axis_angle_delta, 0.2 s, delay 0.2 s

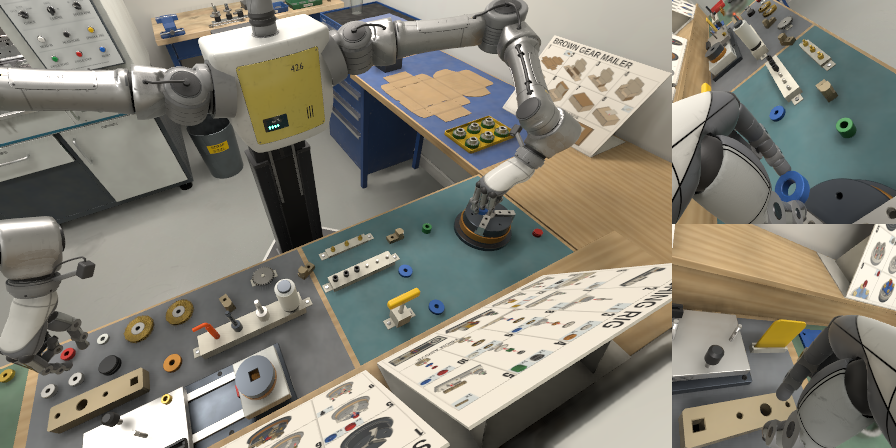R 474 -614 170, 0 1 -100, 71 -70 0, 10, tips 16 33 135, 17 71 136, 7 47 81, -11 43 71. L 564 344 127, 0 0 -100, 7 100 0, 14, tips 15 -29 134, 16 -71 135, 7 -48 68, -11 -47 60. Camera 897 -240 732, -60 27 -75, 47 88 -6

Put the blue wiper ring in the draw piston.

right position: 0.0 0.0 0.0; gripper: 1.1; thumb: 0.0 0.0 0.0; index: 0.0 0.0 0.0; middle: 0.0 0.0 0.0; ring: 0.0 0.0 0.0
left position: -0.2 4.8 -0.5; rotation: 0.34 0.34 0.88 1.1; gripper: 0.0; thumb: -0.1 -1.2 -0.3; index: 0.2 1.2 -0.3; middle: 0.0 0.0 0.0; ring: 0.0 0.0 0.0
